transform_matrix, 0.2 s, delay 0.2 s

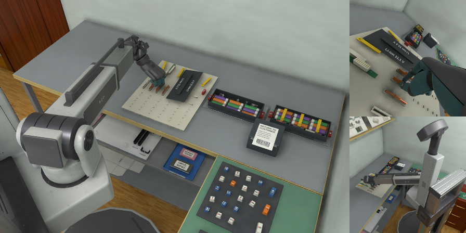R 591 340 39, 0 1 -100, 42 -91 -1, 0, tips 23 41 123, 22 56 121, 6 36 87, -9 31 79, -18 32 70. Base. Camera -8 -618 1030, 40 55 -73, 80 -60 -2
matrix: 0.907 0.422 0.002 0.591 0.422 -0.907 0.007 0.340 0.005 -0.005 -1.000 0.039; gripper: 0.000; thumb: 0.023 0.041 0.123; index: 0.022 0.056 0.121; middle: 0.006 0.036 0.087; ring: -0.009 0.031 0.079; little: -0.018 0.032 0.070
base: 0.000 0.000 0.000

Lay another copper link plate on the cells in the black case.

matrix: 0.907 0.422 -0.006 0.614 0.422 -0.907 0.005 0.317 -0.003 -0.007 -1.000 0.077; thumb: 0.023 0.042 0.123; middle: 0.006 0.037 0.086; ring: -0.009 0.032 0.078; little: -0.017 0.032 0.070
